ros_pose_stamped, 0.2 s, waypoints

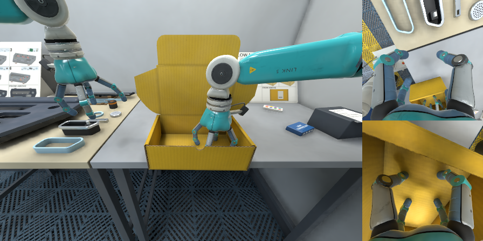R 466 -93 835, 0 0 -100, -90 44 0, 76, tips 0 -45 123, 45 0 123, 0 45 123, -44 0 123. L 493 249 951, 10 -1 -99, 88 47 9, 76, tips 0 45 124, 44 0 123, 0 -45 123, -84 0 114. Base. Head 0 29. Camera 166 1 1088, 88 0 -48, 0 -100 0
right_pose: {position: {x: 0.4655, y: -0.0929, z: 0.8351}, orientation: {x: 0.528, y: -0.849, z: -0.002, w: 0.000}}
right_gripper: {position: 0.0764}
right_thumb: {thumb_x: 0.0000, thumb_y: -0.0446, thumb_z: 0.1228}
right_index: {index_x: 0.0450, index_y: 0.0000, index_z: 0.1231}
right_middle: {middle_x: 0.0000, middle_y: 0.0452, middle_z: 0.1232}
right_ring: {ring_x: -0.0444, ring_y: 0.0000, ring_z: 0.1231}
left_pose: {position: {x: 0.4927, y: 0.2487, z: 0.9509}, orientation: {x: 0.514, y: 0.856, z: 0.022, w: 0.048}}
left_gripper: {position: 0.0765}
left_thumb: {thumb_x: 0.0000, thumb_y: 0.0447, thumb_z: 0.1236}
left_index: {index_x: 0.0444, index_y: 0.0000, index_z: 0.1228}
left_middle: {middle_x: 0.0000, middle_y: -0.0452, middle_z: 0.1229}
left_ring: {ring_x: -0.0844, ring_y: 0.0000, ring_z: 0.1141}
base: {forward: 0.0000, left: 0.0000, turn_left: 0.000}
head: {pan: 0.001, tilt: 0.500}

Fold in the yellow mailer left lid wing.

right_pose: {position: {x: 0.4624, y: -0.0967, z: 0.8208}, orientation: {x: 0.524, y: -0.851, z: -0.004, w: -0.003}}
right_gripper: {position: 0.0776}
right_thumb: {thumb_x: 0.0000, thumb_y: -0.0448, thumb_z: 0.1231}
right_index: {index_x: 0.0606, index_y: 0.0000, index_z: 0.1239}
right_middle: {middle_x: 0.0000, middle_y: 0.0463, middle_z: 0.1239}
right_ring: {ring_x: -0.0484, ring_y: 0.0000, ring_z: 0.1239}
left_pose: {position: {x: 0.5004, y: 0.2477, z: 0.9495}, orientation: {x: 0.514, y: 0.856, z: 0.022, w: 0.047}}
left_gripper: {position: 0.0764}
left_thumb: {thumb_x: 0.0000, thumb_y: 0.0449, thumb_z: 0.1236}
left_index: {index_x: 0.0447, index_y: 0.0000, index_z: 0.1228}
left_middle: {middle_x: 0.0000, middle_y: -0.0453, middle_z: 0.1229}
left_ring: {ring_x: -0.0894, ring_y: 0.0000, ring_z: 0.1121}
head: {pan: -0.001, tilt: 0.500}
